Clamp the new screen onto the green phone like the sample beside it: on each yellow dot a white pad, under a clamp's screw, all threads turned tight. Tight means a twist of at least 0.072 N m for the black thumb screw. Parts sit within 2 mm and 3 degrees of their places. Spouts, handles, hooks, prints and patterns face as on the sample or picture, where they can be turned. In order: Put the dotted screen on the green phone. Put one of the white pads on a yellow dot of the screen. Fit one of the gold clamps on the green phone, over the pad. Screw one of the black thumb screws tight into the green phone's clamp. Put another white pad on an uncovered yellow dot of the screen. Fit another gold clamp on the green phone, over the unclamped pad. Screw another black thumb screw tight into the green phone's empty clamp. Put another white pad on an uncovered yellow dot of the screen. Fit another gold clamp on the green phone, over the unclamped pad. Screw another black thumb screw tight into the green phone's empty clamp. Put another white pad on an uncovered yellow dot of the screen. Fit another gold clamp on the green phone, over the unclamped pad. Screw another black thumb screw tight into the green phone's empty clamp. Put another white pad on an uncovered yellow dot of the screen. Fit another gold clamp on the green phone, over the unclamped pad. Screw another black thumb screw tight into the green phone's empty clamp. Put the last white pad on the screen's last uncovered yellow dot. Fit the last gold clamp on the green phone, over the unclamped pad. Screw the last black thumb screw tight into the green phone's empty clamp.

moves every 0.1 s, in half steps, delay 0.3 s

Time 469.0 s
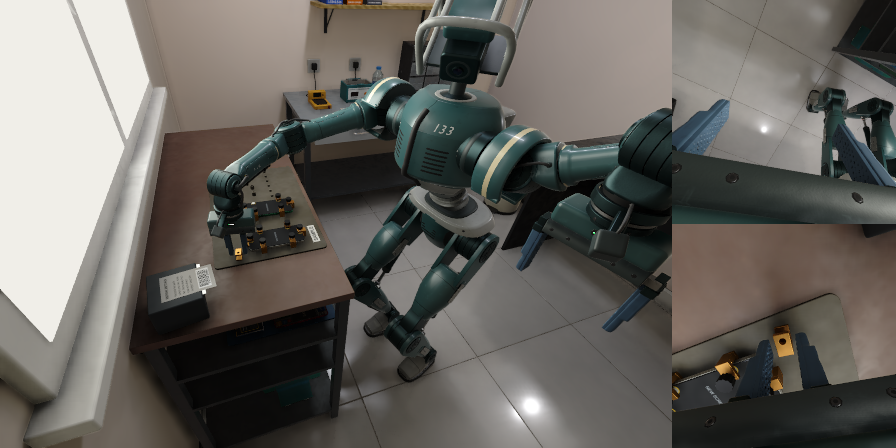C538 R439656413500600501402501482026e470600480 L582584322500600500446500584110e647541357

hold
R500500500500500500494
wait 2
R498486509500498500500
R498468522
R495448550500496500500
R496442581500492500500
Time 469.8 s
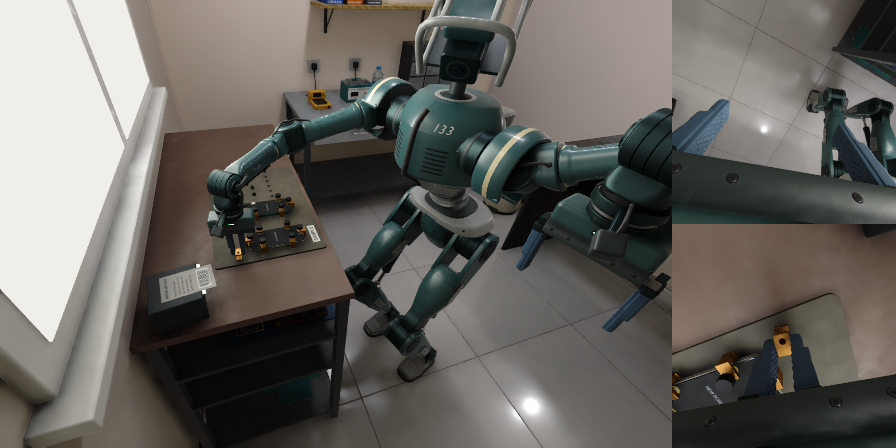C538 R439656413501600501402501482015e470600480 L582584322500600500446500584110e647541357

R491456609500490500500
R490480626501490498500
R489498633501490498500
R489500633501490498500
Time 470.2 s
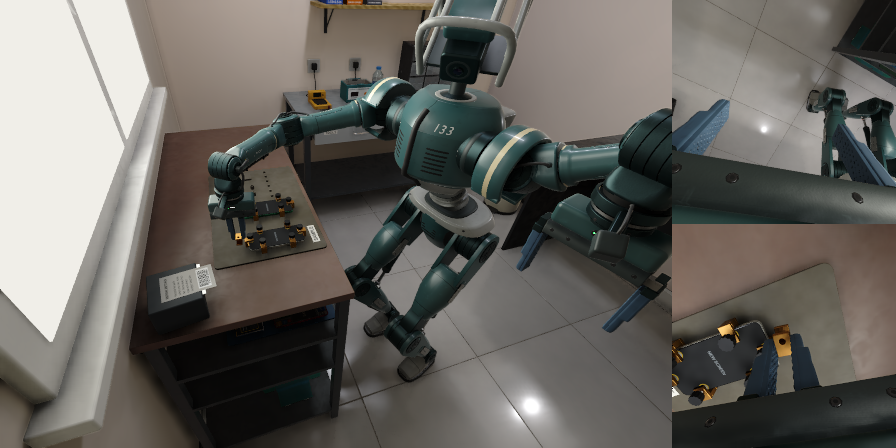C538 R438647423500600501402500479015e466596492 L582584322500600500446500584110e647541357

R489500630501488498500
R490502629500488500500
R492510617500490500500
R492518599500492500500
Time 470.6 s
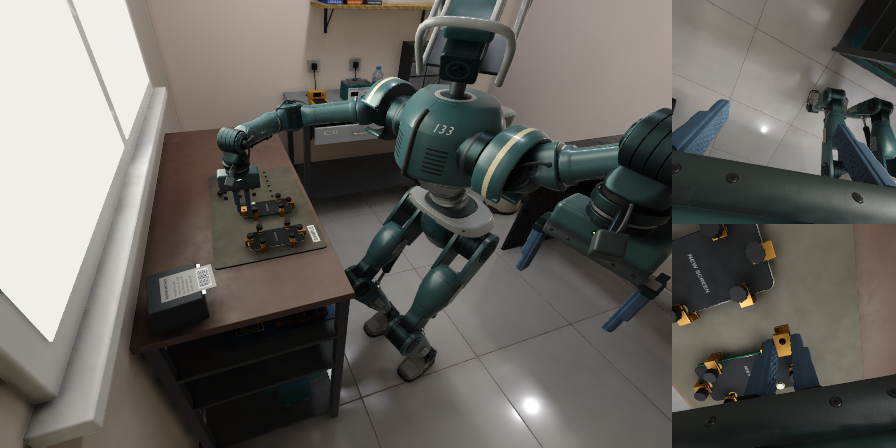C538 R436644450500600501404500472015e467596518 L582584322500600500446500584110e647541357

R494536565
R496550533501498498500
R498544512
R499526504
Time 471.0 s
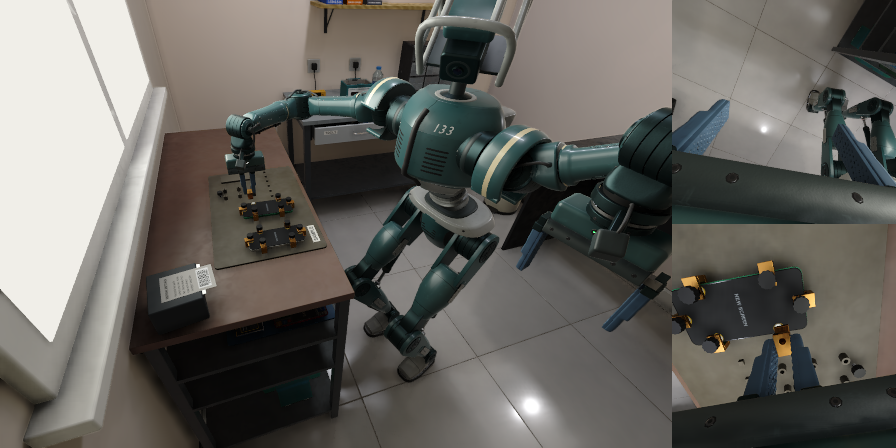C538 R435646475500600501407500464015e474594538 L582584322500600500446500584110e647541357

R500512500
hold
hold
hold
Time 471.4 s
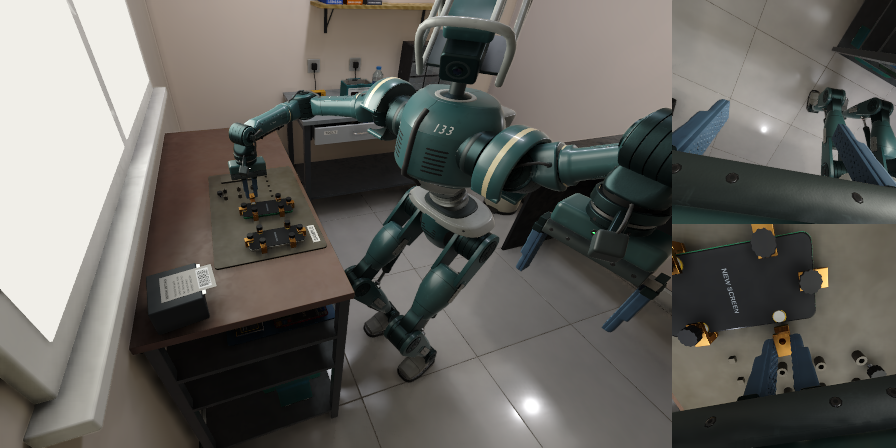C538 R435654479501600501407501464015e476595541 L582584322500600500446500584110e647541357

R501502498
R501506498
R501508498
R500508497
R501504496
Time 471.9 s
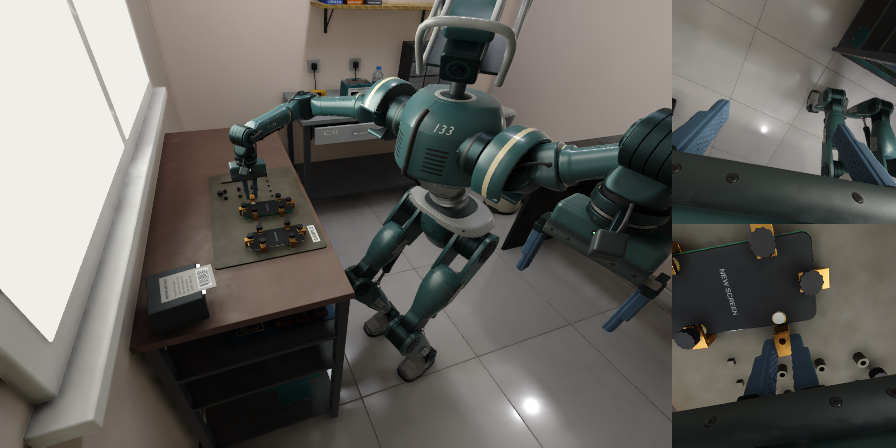C538 R435655479500600501407501464015e476596541 L582584322500600500446500584110e647541357

R504504493
R504504488
R506504487
R507502485
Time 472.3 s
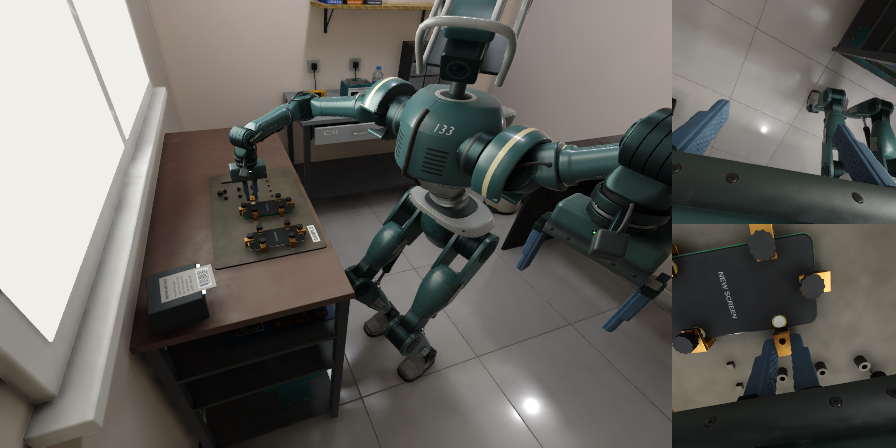C538 R435656479500600501407501464015e475596541 L582584322500600500446500584110e647541357

R505502484
R503502487
R502500491
hold
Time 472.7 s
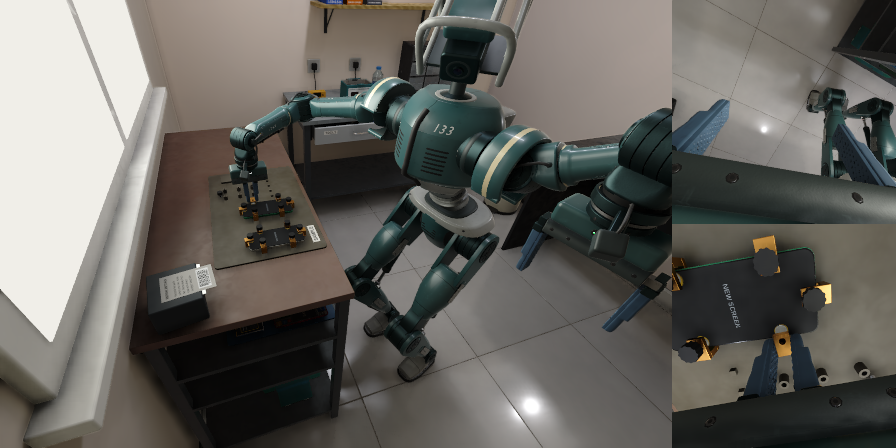C538 R436656476500600501407501464015e475597539 L582584322500600500446500584110e647541357

R501500498500500500510
R501500498500500500507
hold
hold
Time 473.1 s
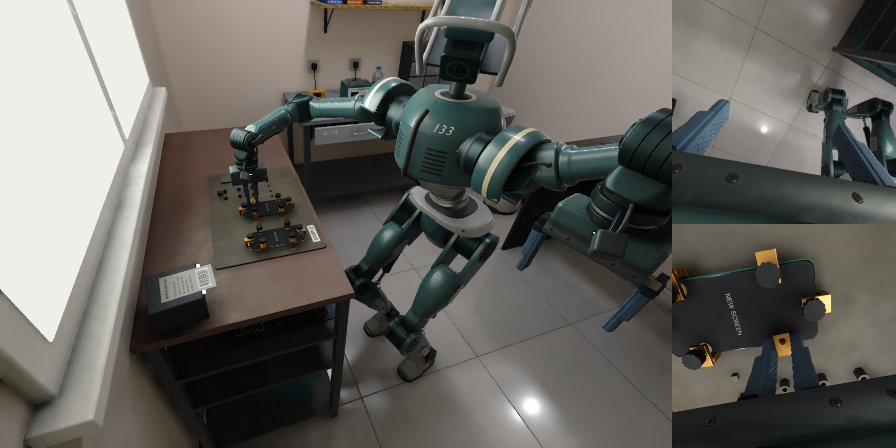C538 R436656474500600501407501464016e474597538 L582584322500600500446500584110e647541357

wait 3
R496488502
R492476504500498500500
R471474510499494502500
R447480521500492500505
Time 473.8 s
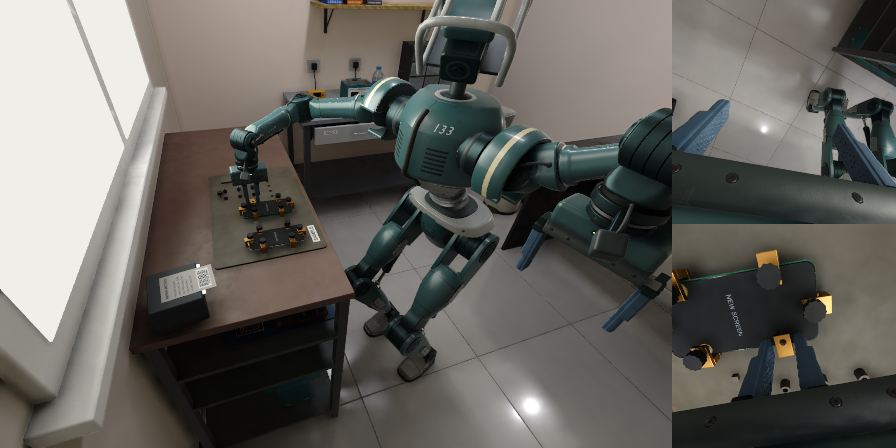C538 R436656474500600501407501464022e474597538 L582584322500600500446500584110e647541357

R415488531500488500500
R396496536500482500500
R396502539500482500500
R411504533500486503500
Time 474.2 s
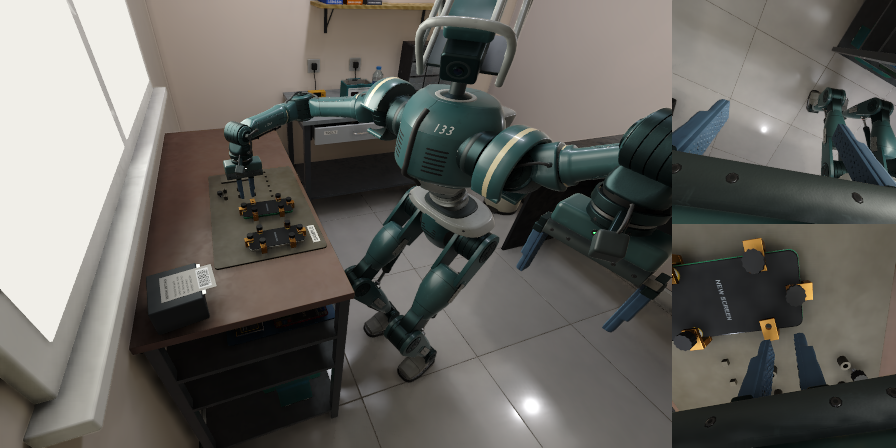C538 R430651477500600501408501460027e473595537 L582584322500600500446500584110e647541357

R440504523500490503500
R467504512
R486504504
hold
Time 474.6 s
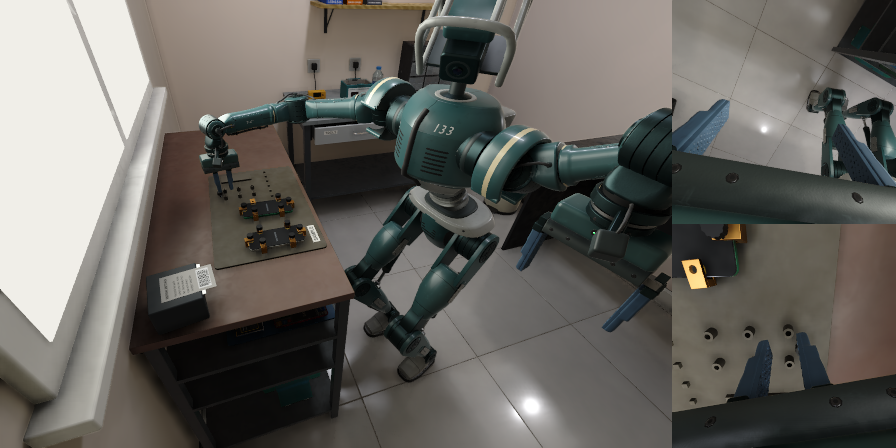C538 R410651485501600501413501450027e470595529 L582584322500600500446500584110e647541357

hold
hold
R500504500
R500510500500498500500
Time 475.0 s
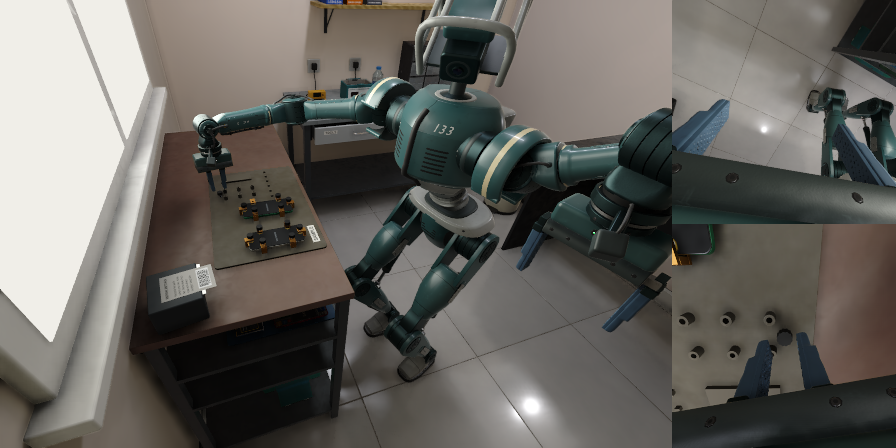C538 R406652486500600501415501448027e469595526 L582584322500600500446500584110e647541357

R500518500
R498520499
R498518499
R500514500
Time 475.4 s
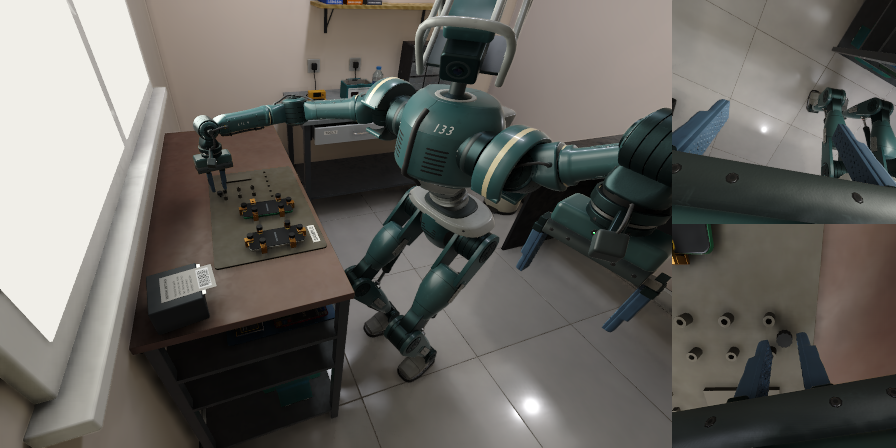C538 R406653486500600501415500447027e469595526 L582584322500600500446500584110e647541357

R500510500
R500504500
hold
R500500500500500500481
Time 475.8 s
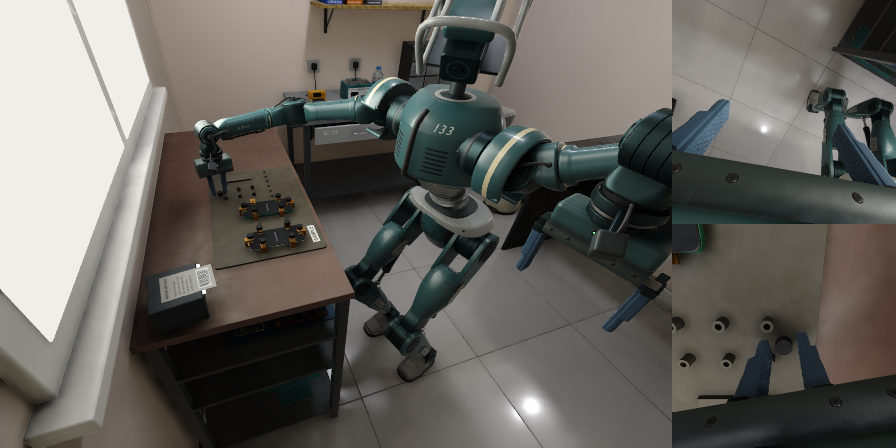C538 R405656486500600501415501447027e469597525 L582584322500600500446500584110e647541357

hold
hold
hold
hold
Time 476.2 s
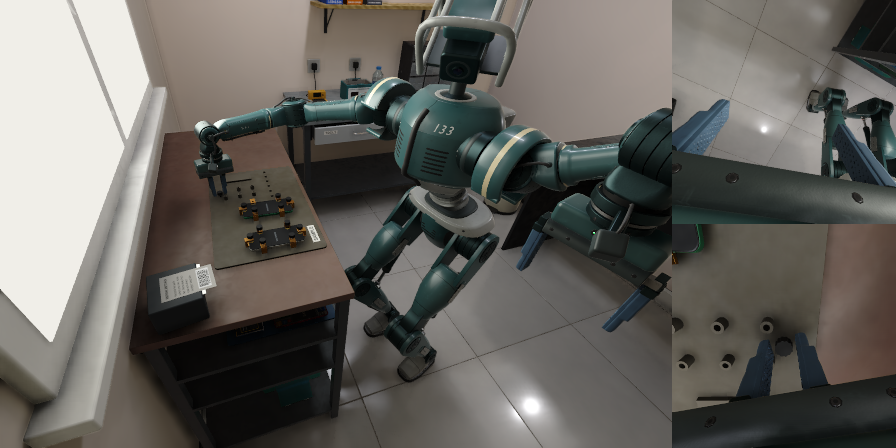C538 R405657486500600501415501447020e469597525 L582584322500600500446500584110e647541357

hold
R504486498500494500500
R511472496500486500500
R525458492500462500500
R538454485500438500500
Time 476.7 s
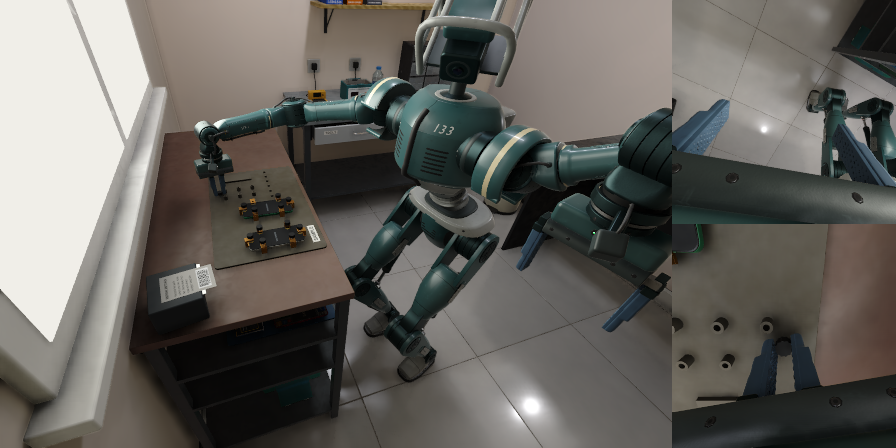C538 R406657486500600501415501447016e469597525 L582584322500600500446500584110e647541357

R550468479501418498500
R560486477501404498500
R564498475501398498500
R564500475498396499500
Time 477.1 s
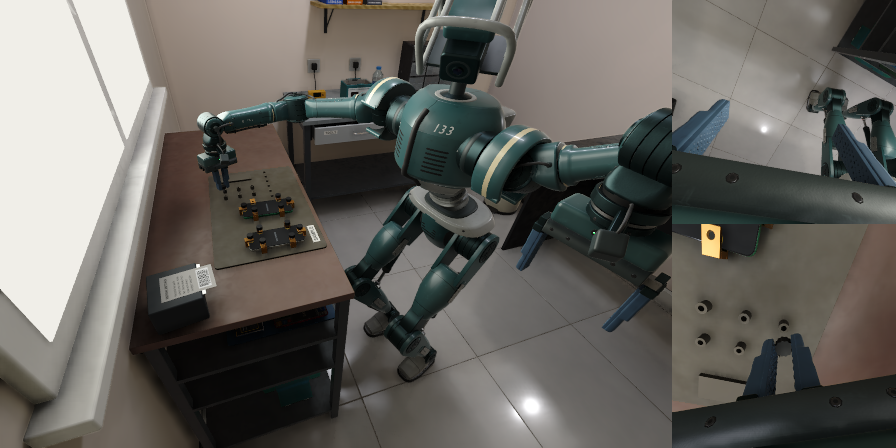C538 R411648484500600501438500422016e470594529 L582584322500600500446500584110e647541357

R564502475498396499500
R561502475501398498500e506492515
R556504476501408498500
R545506480500426500500
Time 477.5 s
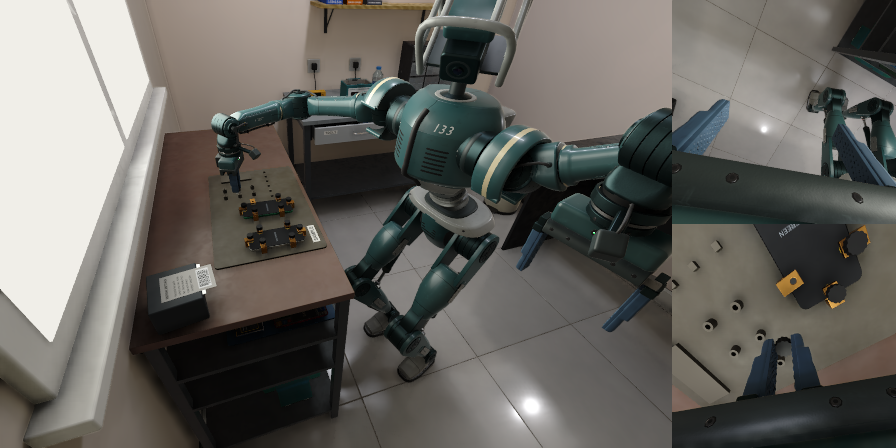C538 R425647478500600501507501400016e472593535 L582584322500600500446500584110e647541357

R530510488500450500500
R515508494500474500500
hold
R503502500500498500500
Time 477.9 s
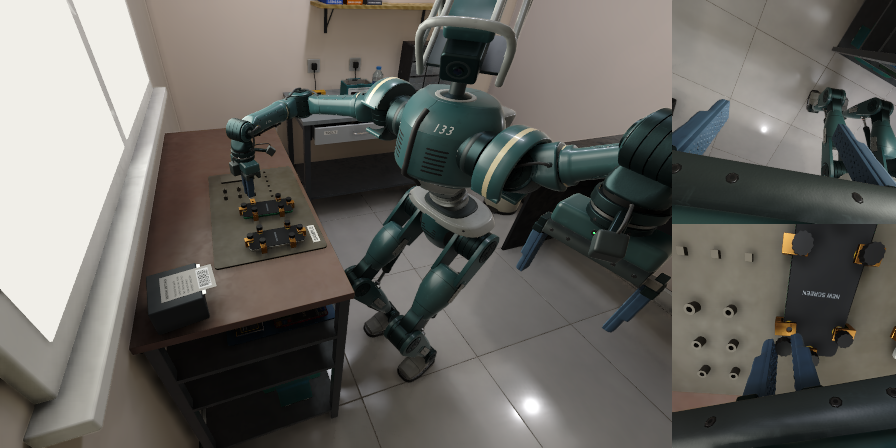C538 R436648473500600501564501423016e473593537 L582584322500600500446500584110e647541357

hold
hold
hold
hold
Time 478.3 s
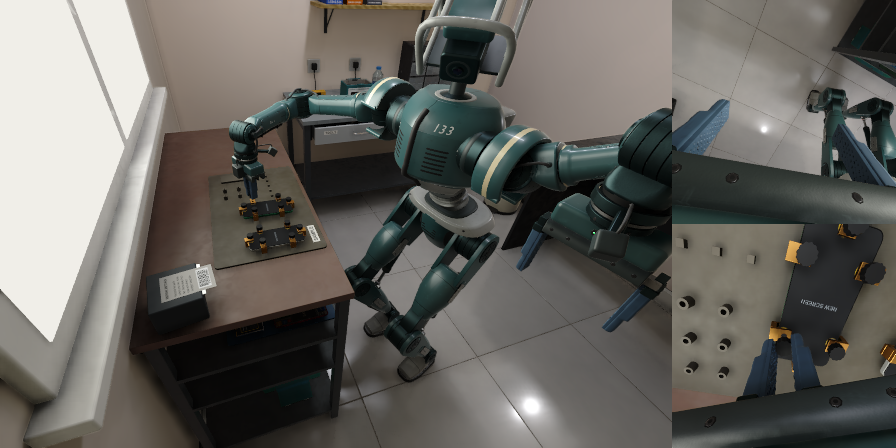C538 R437649473500600501569501428016e473593538 L582584322500600500446500584110e647541357

R497498500
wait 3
R500504500500502500500
R502506501
R502506501500502500500
R500506500500502500500
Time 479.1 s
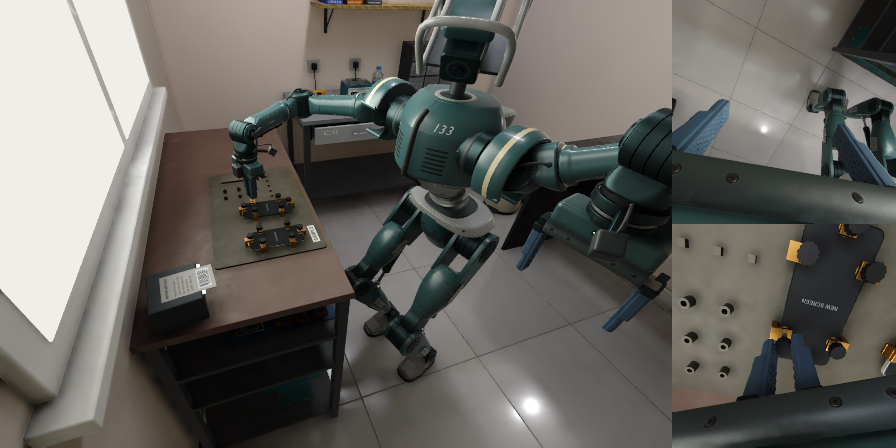C538 R437649473500600501569501428016e473593538 L582584322500600500446500584110e647541357

R500506500
R501506498
R500506500
R500506500
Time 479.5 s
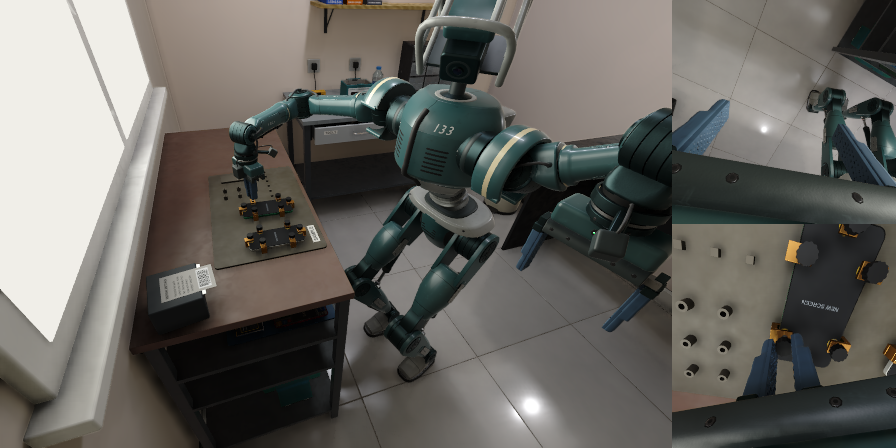C538 R437650473500600501568501427016e473593538 L582584322500600500446500584110e647541357

R500504500
R500502500
hold
hold
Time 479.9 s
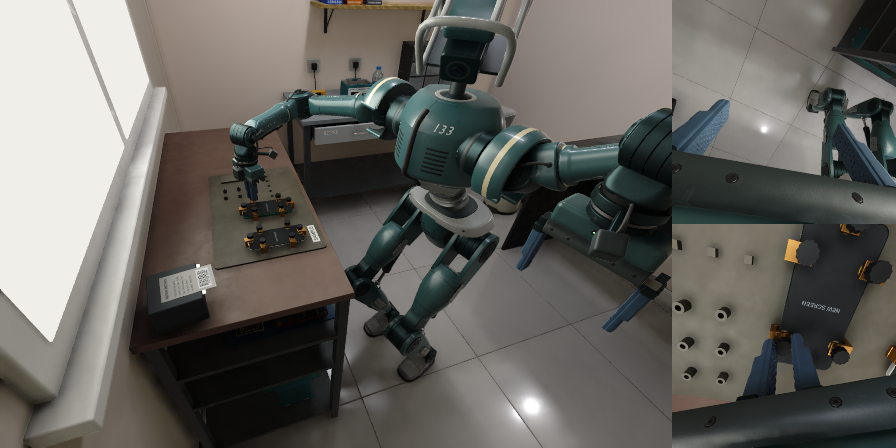C538 R437651473500600501568501427016e473594538 L582584322500600500446500584110e647541357

R502506501
R500510503500506500500
R500512503501534498500
R502512501501566498500
R502512501500594500500
R502512501500614500500
R502512501501622498500
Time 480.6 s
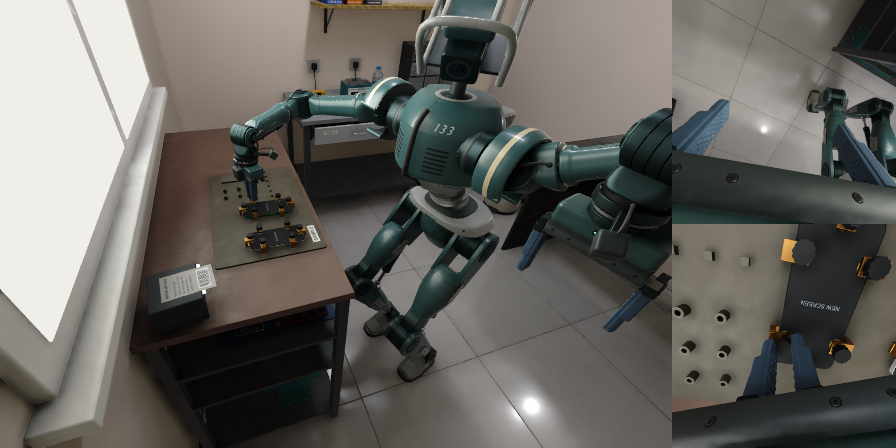C538 R437652473500600501561501420016e473594538 L582584322500600500446500584110e647541357

R502512501501624498500
R502512501500624500500
R502512501500624500500
R502512501501624498500
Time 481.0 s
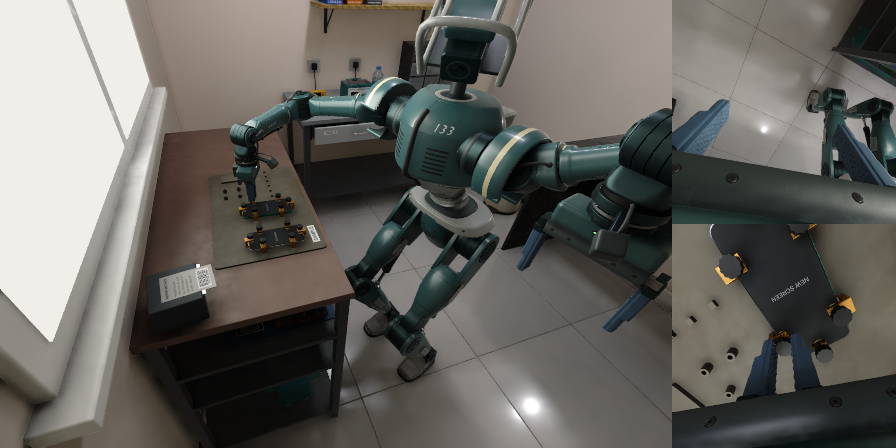C538 R437652473500600501489501401016e474595538 L582584322500600500446500584110e647541357

R502512501500624497500e500500500
R502512501500624500500
R502512501500624500500
R502512501501624498500
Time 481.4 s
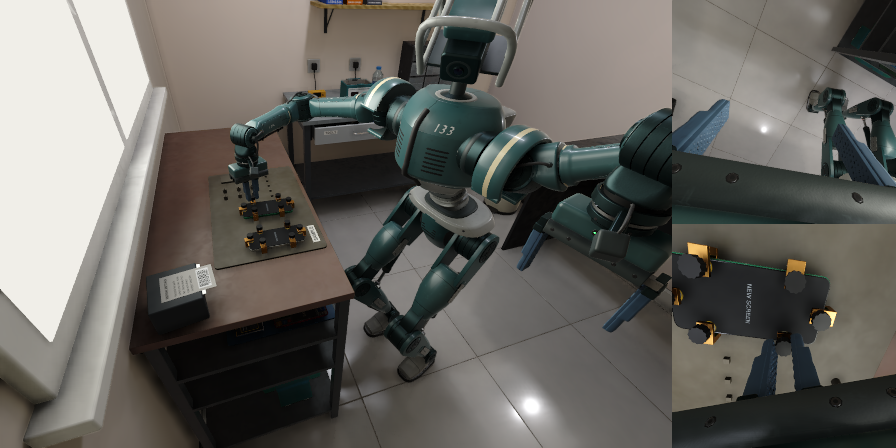C538 R437652473500600501415500447016e474596537 L582584322500600500446500584110e647541357

R502512501501624498500
R502512501500624500500
R500512503500624500500
R500512503501624498500
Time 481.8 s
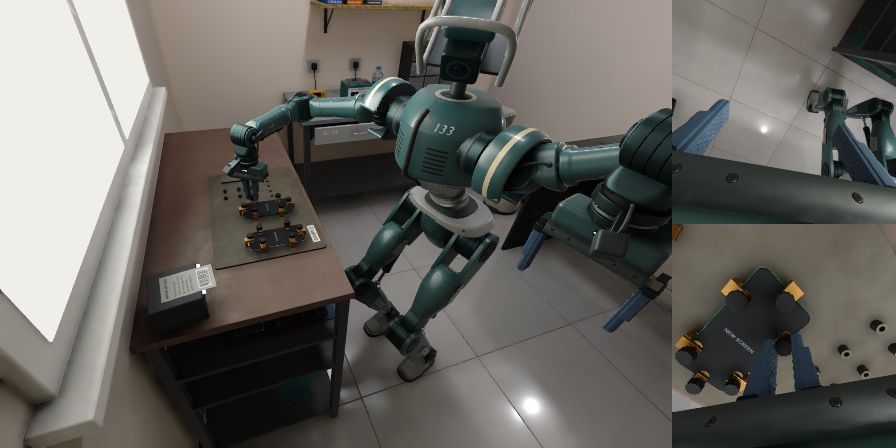C538 R437652473500600501406499533016e474596537 L582584322500600500446500584110e647541357

R500512503501624498500
R500512503500626500500
R500512503500626500500
R500512503501624498500
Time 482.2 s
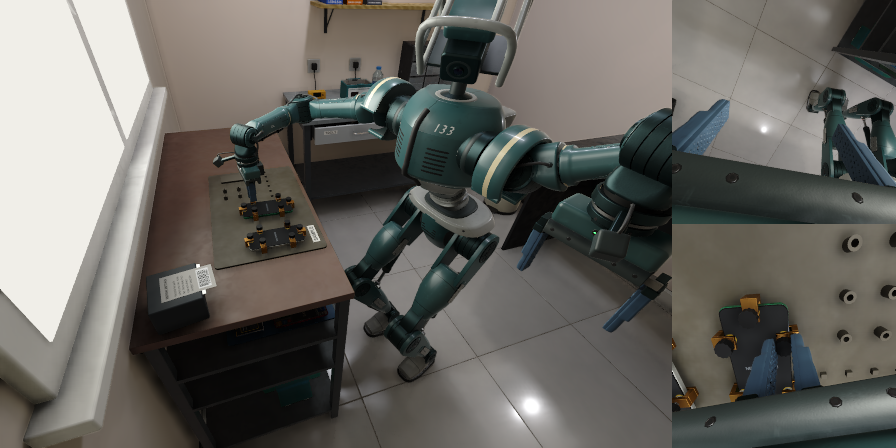C538 R437652473500600501466499594016e474598537 L582584322500600500446500584110e647541357

R500512503501624498500
R502512504501624498500e502502501
R502512504500622500500
R503512503501608498500
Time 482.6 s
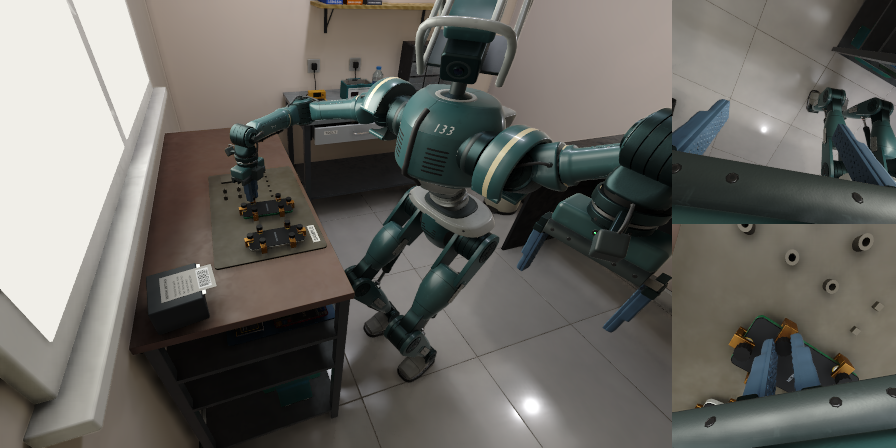C538 R437652473500600501553499585016e474599537 L582584322500600500446500584110e647541357

R502512501501586498500
R502512501501550498500
hold
R502506501501504498500
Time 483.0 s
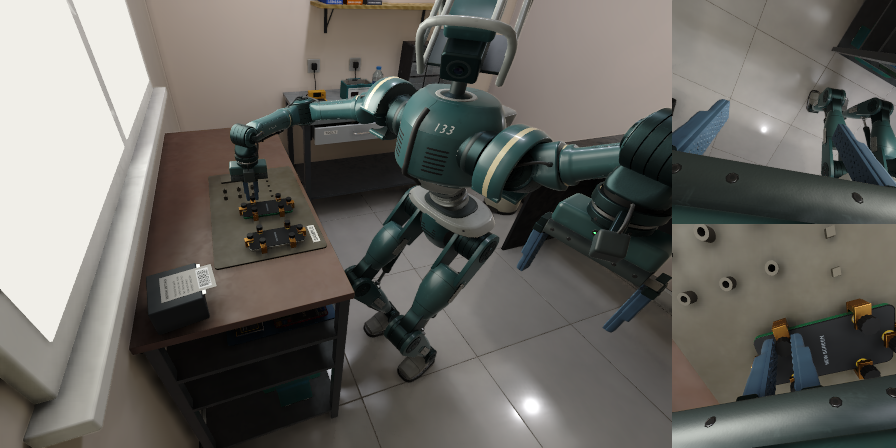C538 R437652473500600501599500516016e474600537 L582584322500600500446500584110e647541357

R500502500
hold
hold
hold
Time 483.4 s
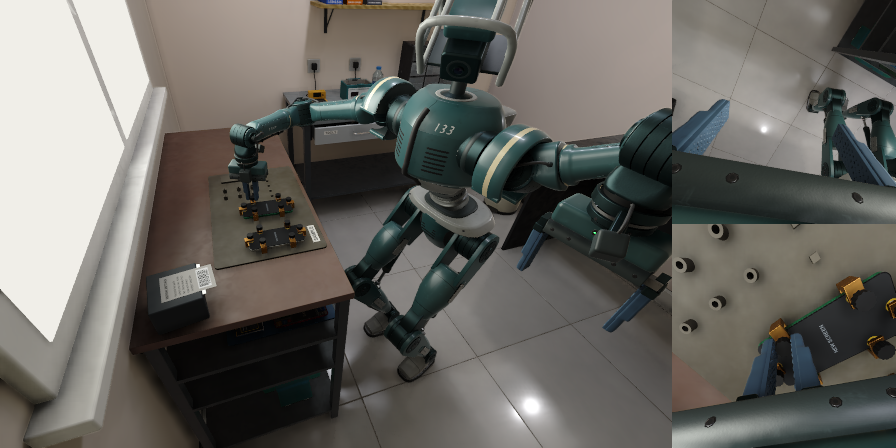C538 R437652473500600501600500494016e474600537 L582584322500600500446500584110e647541357

R500500500500502500500
hold
hold
R500500500500500500510
R500500500500500500508
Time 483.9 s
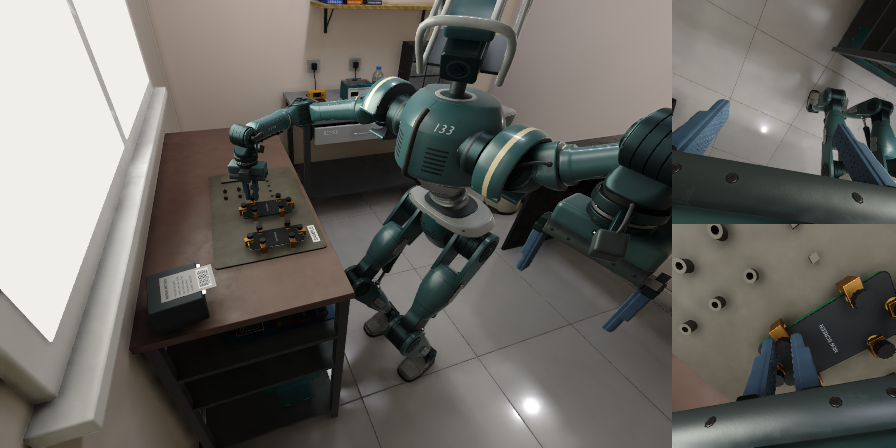C538 R437652473500600502600500494016e474600537 L582584322500600500446500584110e647541357

hold
hold
hold
R500496500
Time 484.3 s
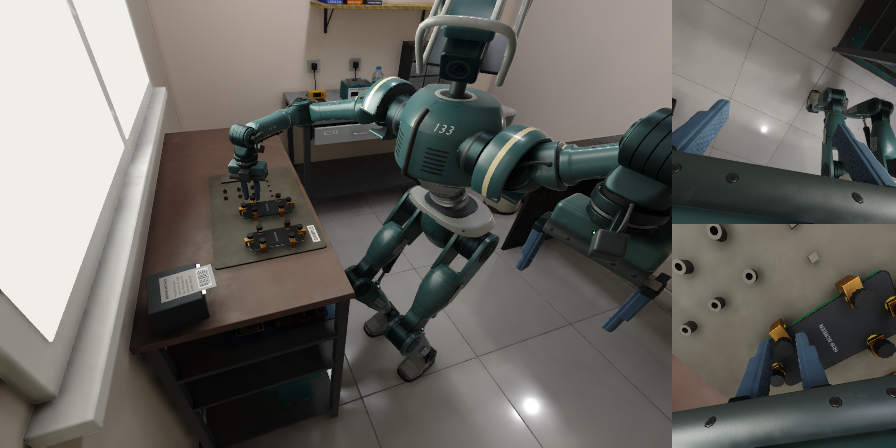C538 R437652473500600502600500493025e474600537 L582584322500600500446500584110e647541357

R498490499498500499500
R498488499
R500488500
R501492498498500499500
R500494500498500499485
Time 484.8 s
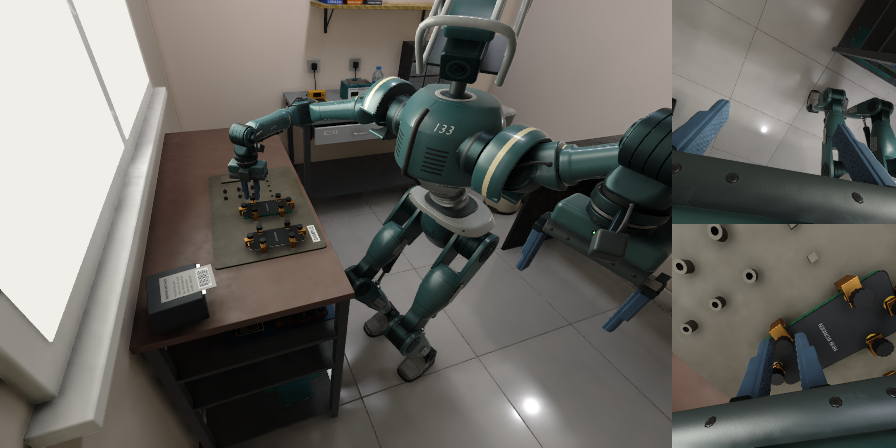C538 R437651473501600501600499493024e474600537 L582584322500600500446500584110e647541357

R500498500
R500500500
hold
hold
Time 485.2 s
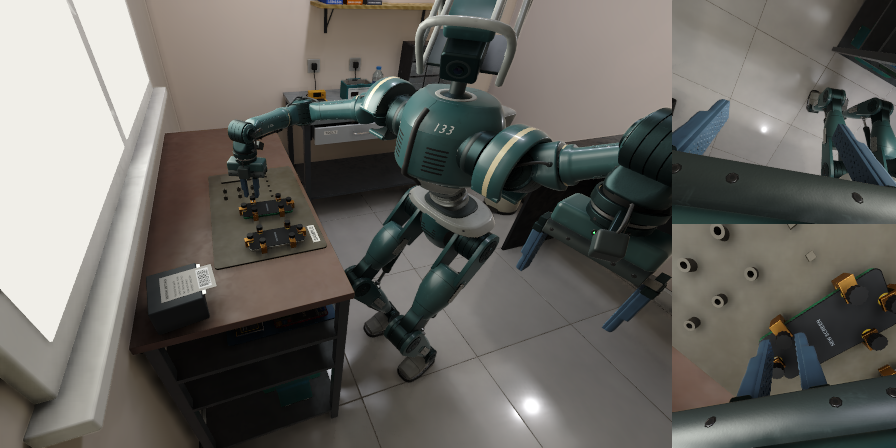C538 R437649473502600500600498493020e474600537 L582584322500600500446500584110e647541357

R500502500498468499500
R500500500498432499500
R500500500499404502500
R500500500499388502500
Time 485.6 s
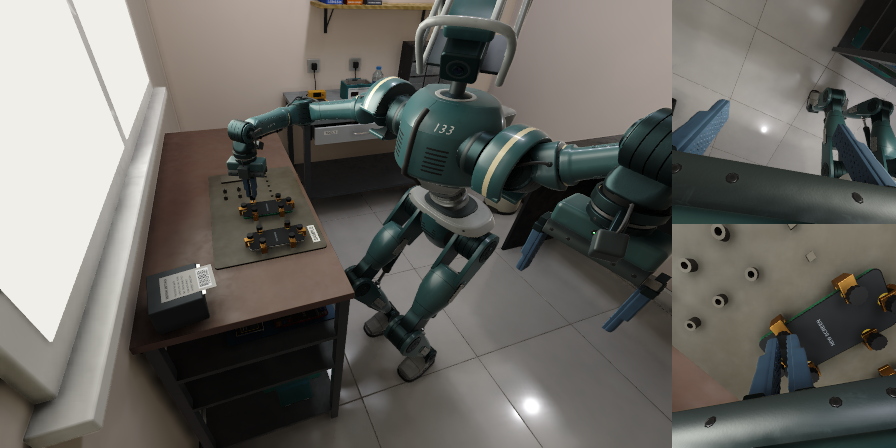C538 R437649473502600500600498493009e474600537 L582584322500600500446500584110e647541357

R499500502499378502500
R499500502499378502500
R500500500497378500500
R500500500497376500500
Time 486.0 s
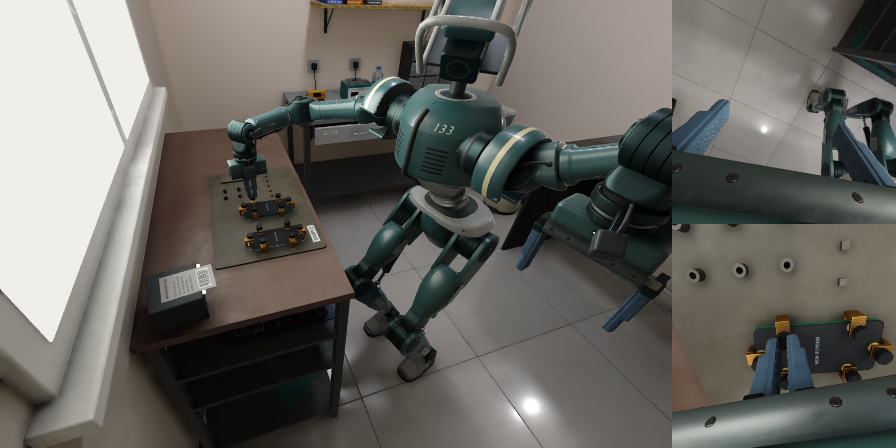C538 R437649473502600500584498554009e474599537 L582584322500600500446500584110e647541357

R500500500497378503500
R500500500497378503500
R500500500499376502500
R500500500497378500500
